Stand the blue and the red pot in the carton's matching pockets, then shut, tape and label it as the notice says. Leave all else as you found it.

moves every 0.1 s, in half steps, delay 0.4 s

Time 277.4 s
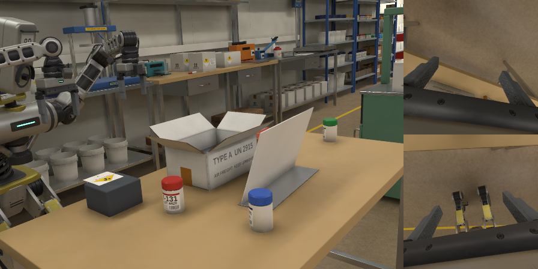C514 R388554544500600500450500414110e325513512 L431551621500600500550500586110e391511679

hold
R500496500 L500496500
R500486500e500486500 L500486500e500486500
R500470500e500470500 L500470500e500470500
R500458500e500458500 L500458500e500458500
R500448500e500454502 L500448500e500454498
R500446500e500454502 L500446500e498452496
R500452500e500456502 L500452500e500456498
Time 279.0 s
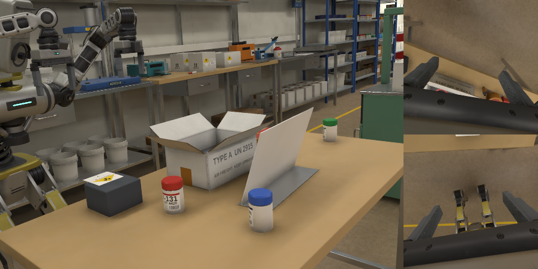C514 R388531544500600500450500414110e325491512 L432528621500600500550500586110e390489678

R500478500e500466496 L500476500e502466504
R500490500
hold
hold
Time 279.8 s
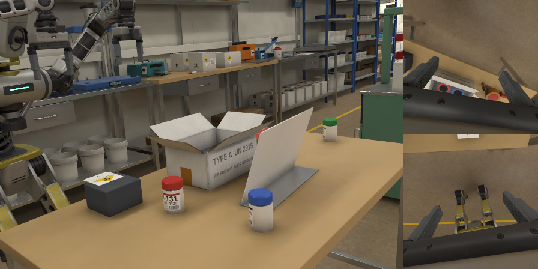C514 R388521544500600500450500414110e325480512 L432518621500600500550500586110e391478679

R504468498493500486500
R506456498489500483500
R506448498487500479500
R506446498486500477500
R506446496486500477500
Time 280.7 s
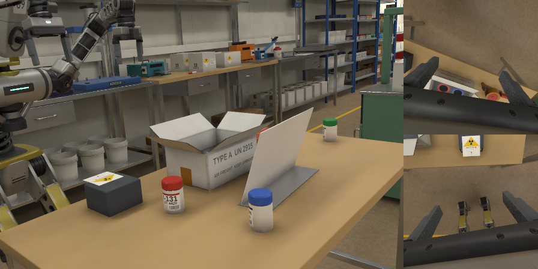C514 R389508543519597489450500414110e318474515 L432518621500600500550500586110e391478678

R500496500500500498500
R500500500
hold
R500502500500500500475 L502500502500500498475
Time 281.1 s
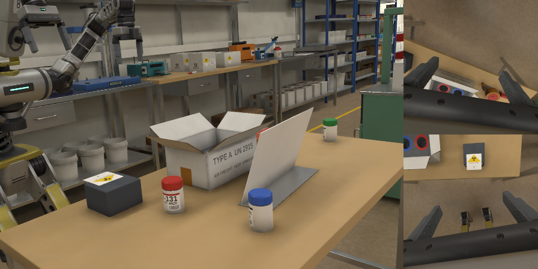C514 R390500543529594483450500414110e316472517 L432518621500600500550500586110e391478678

R498516502500498500500 L515504513501496492500
R496534502500496502500 L534510528503492484500
R494560506500492502500 L564518552506488472500
R493582509500488504500 L587524570507484459500
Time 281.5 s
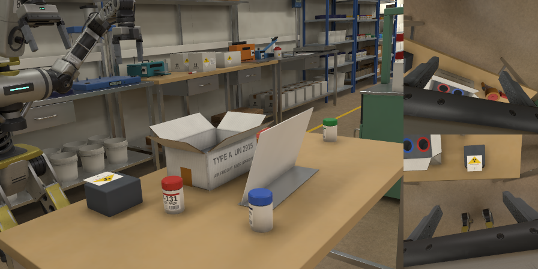C514 R390500543530594483450500414107e315472517 L432518621500600500550500586110e391478679

R491598511500484504500e500522468 L598524581509484453500
R491604513502484504500e500522470 L598518585509486449500
R489604513502484504500e506526474 L594512586508492447500
R489604513500484504500e512528475 L588508582509496449500
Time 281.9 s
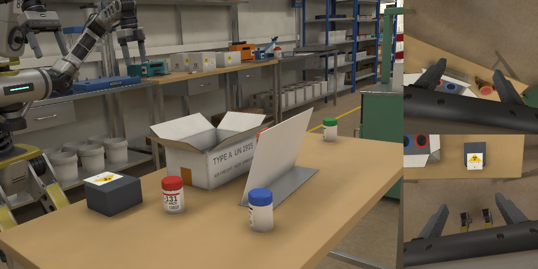C514 R389510544529594484454500411085e315475512 L441521629516599504544490589085e389481684

R489604513500484504500e516528477 L581502573507500451500
R489604513502484504500e521530479 L573498563507504451500
R489604513502484502500e523530482 L562498550507510453500
R491604511502484502500e527530486 L555496536505514458500
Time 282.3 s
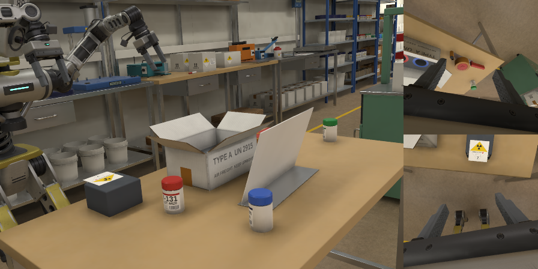C514 R387535546528595489466499406085e316480506 L464525649552584512527469591085e387488695

R491604511502484502500e531532490 L546494523503518460500
R491604513500484502500 L539494509503520460500
R489598513500486502500 L530496494501524462500
R491590511502486502500 L525494480502528464500e500580524
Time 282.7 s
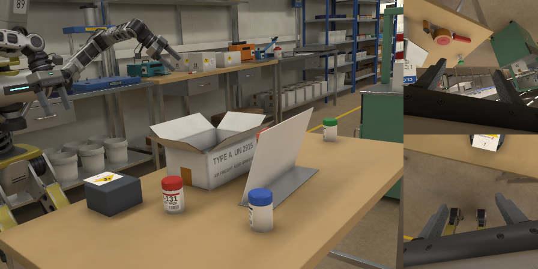C514 R385554549528596492476499403085e321486502 L476525659575565512521459589085e385500706

R493570509502488502500 L517492463502532464500e487538517
R494546504500492502500 L509490449500536464500e481506511
R496522502 L497492434498540466500
L490494420498542468500
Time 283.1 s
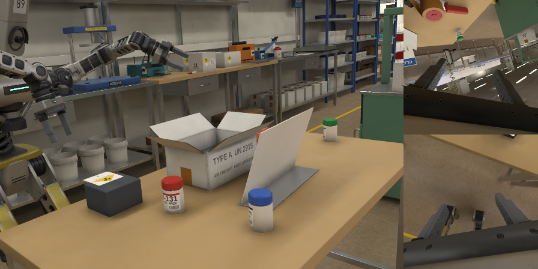C514 R383576551526596496486500401085e329494501 L483524660591541499523452585085e385518713

L480492407500546468500
L471490396500548468500
L458490385500552468500
L449490377502554468500
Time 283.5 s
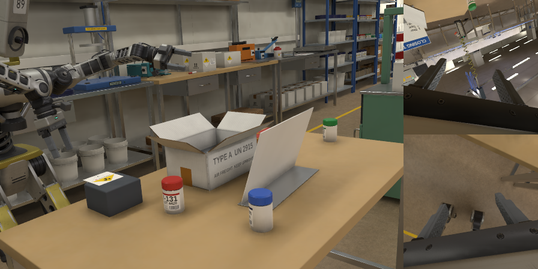C514 R382584552526597498491500400085e332497501 L484522646594514470533444576085e383521715

L441492376504554470500
L435494376506552470500
L434496382508548471500
L434498390510546475500
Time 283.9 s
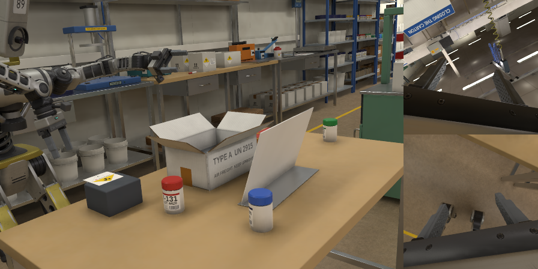C514 R382584552526597498491500400085e332497501 L478520625580496441543436563085e389529712

L431502395512546475500
L424510393516546475500
L418522389522546474500
L418528393526544472500
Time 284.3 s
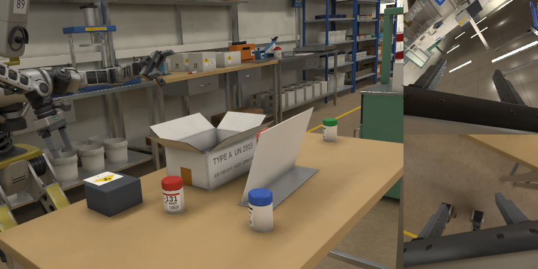C514 R382584552526597497491500400085e332497501 L462519597548485413548422540085e398538705

L421536399530544472500
L425544405534542472500
L432550412536538469500
L438558422540534469500
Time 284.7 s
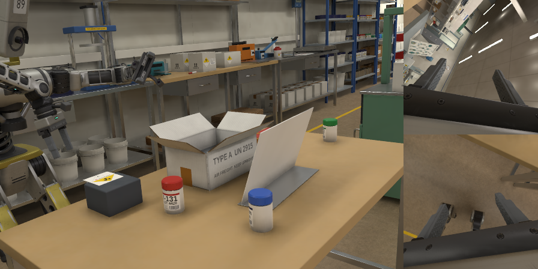C514 R382584552526597497491500400085e332497501 L448522576518491402542411516085e409533694

L449562433544528467500
L462564442546524467500
L477564453546520465500
L489564463548516465500
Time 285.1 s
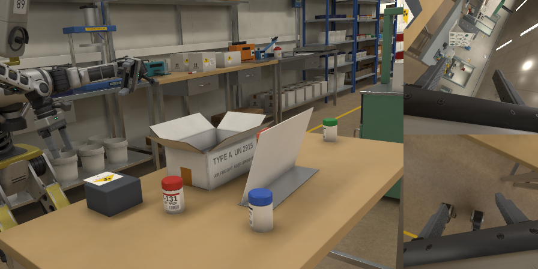C514 R382584552526597497491500400085e332497501 L433531556489516402521404482085e417522677

L502560474548510463500
L515554481547506461500
L527544490547502461500
L538534495547498459500
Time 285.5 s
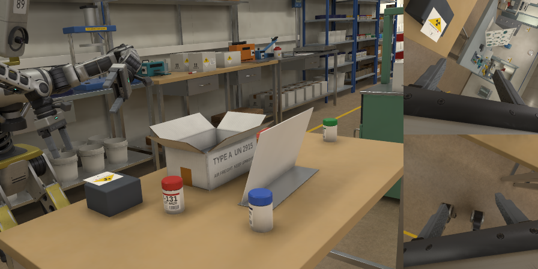C514 R382584552526597497491500400085e332497501 L426545545481551416492414450085e418508659

L548522501545494457500e463456422
L555510506543490455500e469476432
L559496512541488453500e476490442
L561484514539486453500e480500447
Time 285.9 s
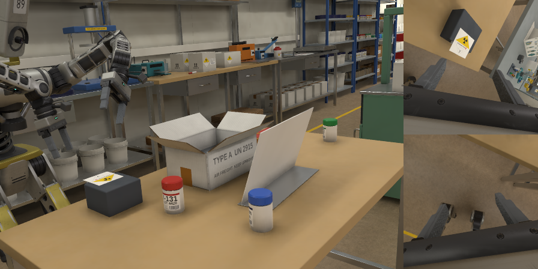C514 R382584552526597497491500400085e332497501 L431557541501583444467447422085e412494640

L551478513529488460500e483500457
L537484509520492473500e488500469
L520490505511494483500e495502482
L508498501506498494500
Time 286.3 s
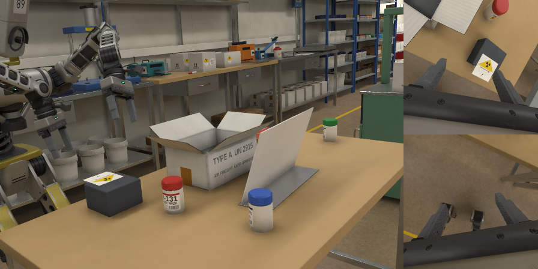C514 R382584552526597497491500400085e332497501 L441557543529590468462481409085e407491627

R500502500
L500500500500500500500
hold
hold
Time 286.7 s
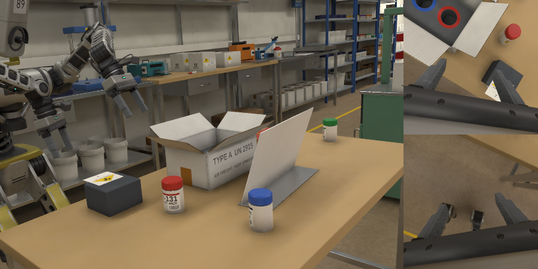C514 R382584552526597498491500400085e332497501 L448554545547587483466500406085e405492623

B504500501
B514500503
B528500506
B542500509
B553501511
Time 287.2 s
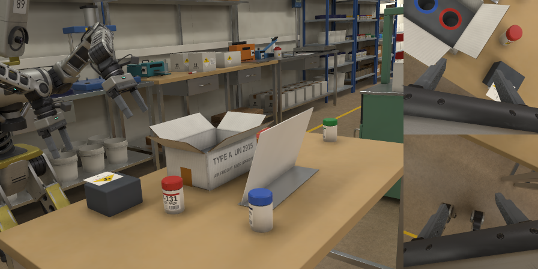C514 R382584552526597498491500400085e333497501 L448554545547587483466500406085e406492623

B560501512
B562501512
B561500513
B556500512
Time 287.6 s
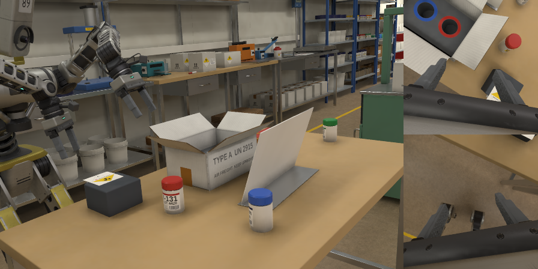C514 R397584546526597498494500400085e349497493 L464554540548586484468500405085e419492617

B548500510
L498498500 B537501508
B524501505
B511500501
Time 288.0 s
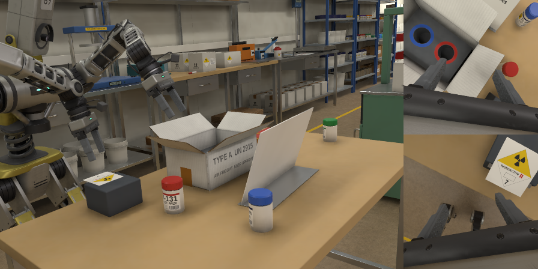C514 R419584537526597499497500400085e376497482 L486554534548587486471500404085e441492608

B509500493
B520499482
B536499469
L506506496 B549498459
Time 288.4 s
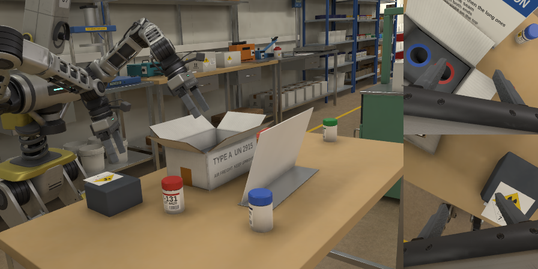C514 R434585533525597500499500400085e388497478 L500554531548587487473500404085e451492605

R502502496 B557498453
L498500498 B559498451
B556498453
B549498459
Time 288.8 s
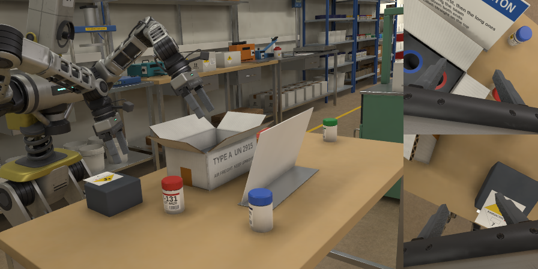C514 R441584521526597497491500400085e391497469 L507554513547587483466500406085e464492591

B537498469
B522499481
R498498504
L500496504
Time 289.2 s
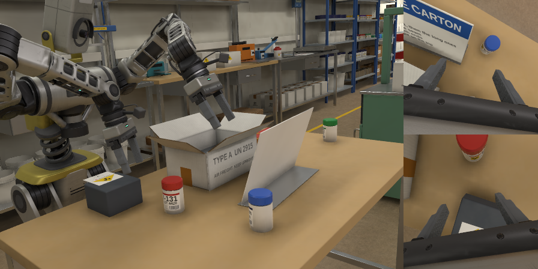C514 R452585498525597494477500403085e395497454 L516554481544587477453500412085e485492564

hold
hold
L500502500
hold
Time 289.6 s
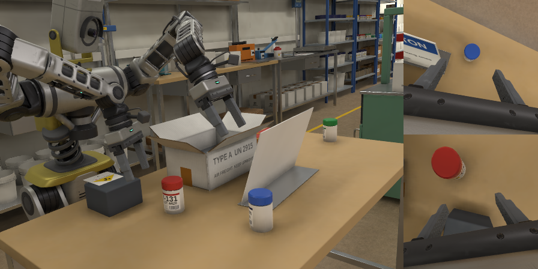C514 R454584492525597493474500403085e396497450 L518554473543587475450500413085e489492557

hold
hold
R508500499 L504512496
R516500501 L509524491
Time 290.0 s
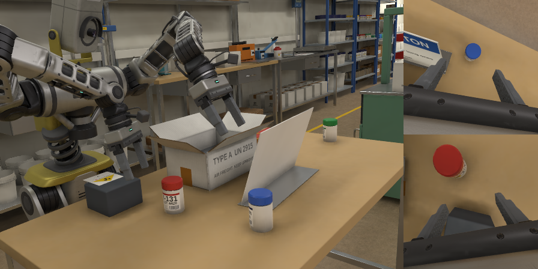C514 R454584492525597493474500403085e396497450 L518554474543587475450500413085e489492558

R530500502 L517546485
R544500503 L523564478e518552477
R554500504 L526578474e518564471
R556502504 L530584472
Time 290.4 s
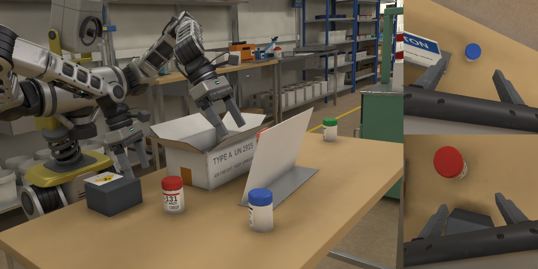C514 R455584492525597493474500403085e397497451 L519556473543587475450500413085e489493557

R552500504 L528580472
R548500503 L524570474
R536498502 L517552481e503552482
R524500500 L511534489e505540490
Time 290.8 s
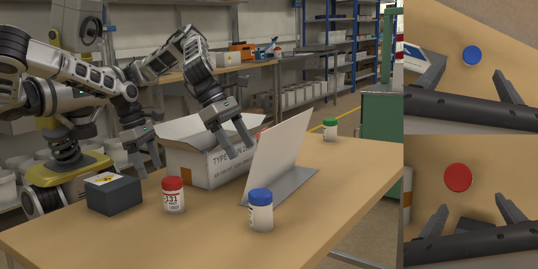C514 R466584493524597493474500403085e404500454 L524572468543587475450500413085e492505550

L506516496
L502504498
hold
hold
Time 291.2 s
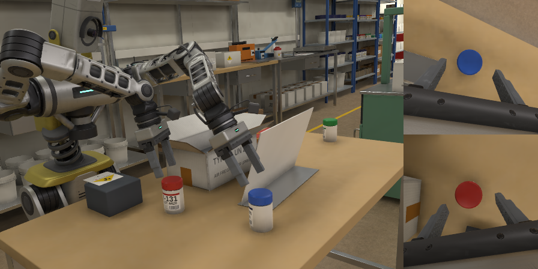C514 R474585494525597493474500403085e409502456 L528584464543587475450500413085e493516546

R504510500 L502510498
R508522499 L504522496
R510540499 L510540493
R510550499 L516550493
R510548499 L518548495
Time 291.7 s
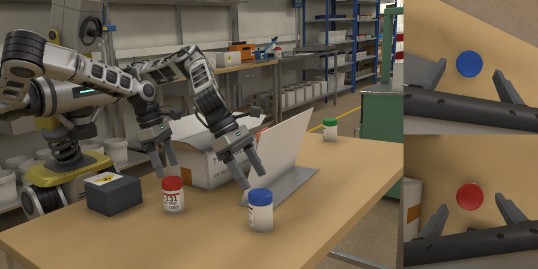C514 R474585494525597493474500403085e409502456 L528584463543587475450500413085e493517545

R508540497 L514538495
R504526500e510508505 L508524495
R502514500 L506516498
hold
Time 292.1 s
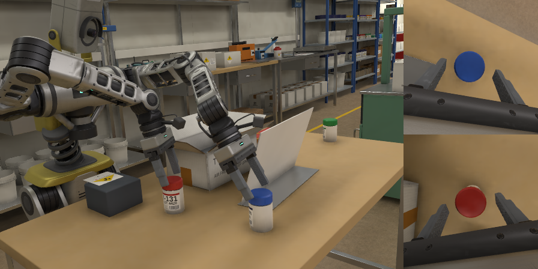C514 R476593493525597493474500403085e413508457 L531593462543587475450500413085e492525543

R500502500500502500460 L500502500500502500460
R500500500500502500460 L498500498500502500460
R500500500500500500460 L500498500500500500460
R500500500500500500460 L500500500500500500490
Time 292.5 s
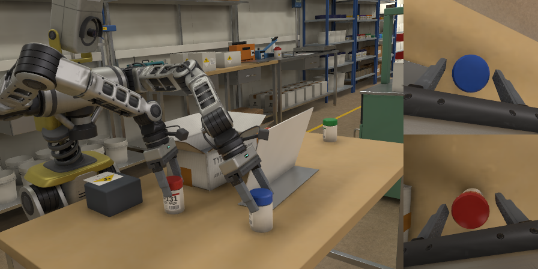C514 R477598493525597493474500403085e415509458 L533598461543587475450500413085e491528542

R500500500500500500490 L500500500500500500490
R500500500500500500490 L500500500500500500490
R500498500500500500490 L500498500
R500494500 L500492500
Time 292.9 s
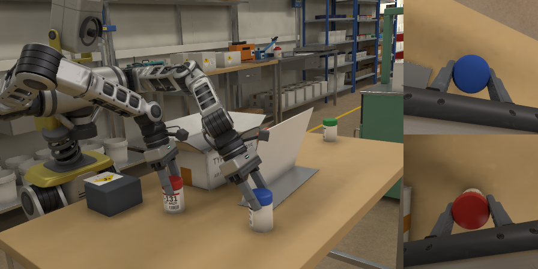C514 R477598493525597493473500404056e415509458 L533598461543587475449500414056e491528542

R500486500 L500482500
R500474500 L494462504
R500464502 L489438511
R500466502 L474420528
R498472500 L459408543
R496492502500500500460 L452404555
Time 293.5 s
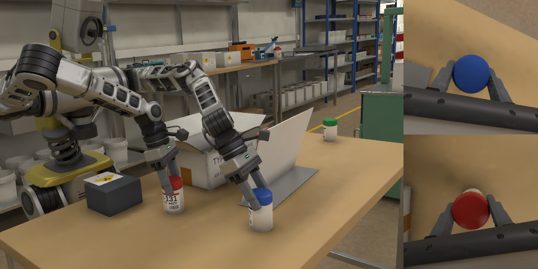C514 R477596493524597493473500404056e414508458 L532594462543587475449500414056e492526542

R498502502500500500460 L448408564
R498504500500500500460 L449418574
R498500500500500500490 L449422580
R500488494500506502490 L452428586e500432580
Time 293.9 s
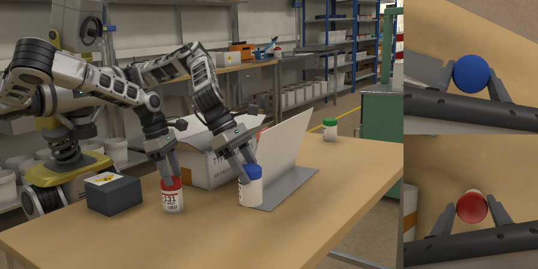C514 R477591493525597493473500404057e413506457 L525579470543587475449500414056e496509552

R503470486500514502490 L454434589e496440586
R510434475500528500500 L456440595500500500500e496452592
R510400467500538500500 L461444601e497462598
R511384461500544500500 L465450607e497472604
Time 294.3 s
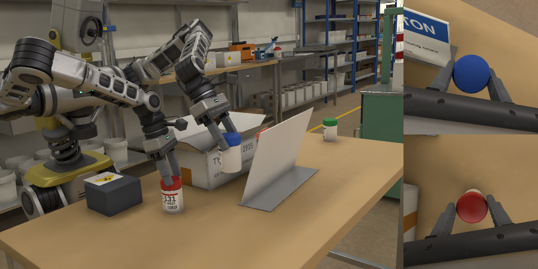C514 R477591493524597493472500404056e413506457 L514563486543587475449500414056e497494569

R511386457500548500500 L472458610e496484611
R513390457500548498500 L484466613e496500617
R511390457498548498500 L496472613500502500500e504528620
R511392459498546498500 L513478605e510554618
